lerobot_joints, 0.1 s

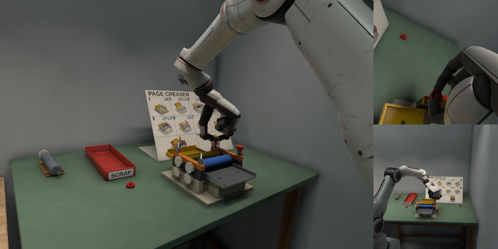R joints 7 38 71 -64 87 77, 718 -215 115, 3 1 -100, -11 -99 -1, 7, tips 24 46 154, 26 85 156, 9 64 89, -15 61 80, -31 59 72. Torso joints 429. Base. Camera 56 250 335, 87 -45 -20, -44 -89 8
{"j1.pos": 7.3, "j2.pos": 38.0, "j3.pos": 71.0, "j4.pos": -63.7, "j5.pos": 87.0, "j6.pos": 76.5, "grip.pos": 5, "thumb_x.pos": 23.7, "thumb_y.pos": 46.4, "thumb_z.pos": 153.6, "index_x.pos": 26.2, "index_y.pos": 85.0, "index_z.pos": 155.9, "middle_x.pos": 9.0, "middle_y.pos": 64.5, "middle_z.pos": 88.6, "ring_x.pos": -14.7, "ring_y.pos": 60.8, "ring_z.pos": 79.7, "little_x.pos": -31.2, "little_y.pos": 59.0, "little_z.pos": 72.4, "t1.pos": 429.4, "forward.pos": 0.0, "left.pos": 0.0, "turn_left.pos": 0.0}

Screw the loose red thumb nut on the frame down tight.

{"j1.pos": 7.3, "j2.pos": 39.5, "j3.pos": 68.3, "j4.pos": -64.2, "j5.pos": 90.8, "j6.pos": 76.7, "grip.pos": 0, "thumb_x.pos": 31.2, "thumb_y.pos": 65.8, "thumb_z.pos": 144.7, "index_x.pos": 28.3, "index_y.pos": 70.0, "index_z.pos": 148.8, "middle_x.pos": 9.1, "middle_y.pos": 64.5, "middle_z.pos": 88.5, "ring_x.pos": -14.3, "ring_y.pos": 60.6, "ring_z.pos": 79.0, "little_x.pos": -30.5, "little_y.pos": 58.9, "little_z.pos": 72.4, "t1.pos": 429.4, "forward.pos": 0.0, "left.pos": 0.0, "turn_left.pos": 0.0}
